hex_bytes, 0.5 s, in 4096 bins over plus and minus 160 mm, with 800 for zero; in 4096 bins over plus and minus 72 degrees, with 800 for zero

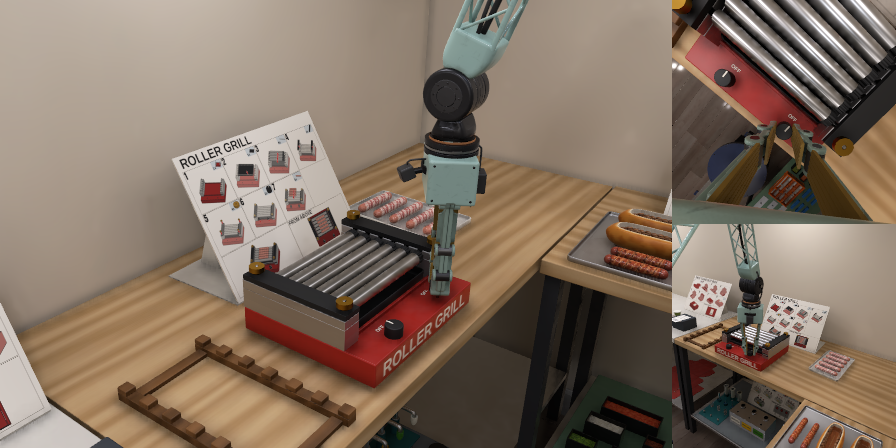R 195 595 1062, 0 100 0, 6 0 100, 30. Base. Camera 688, 1 42 91, 100 -1 0

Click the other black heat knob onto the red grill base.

8017FD8AA800800800FDD800800800
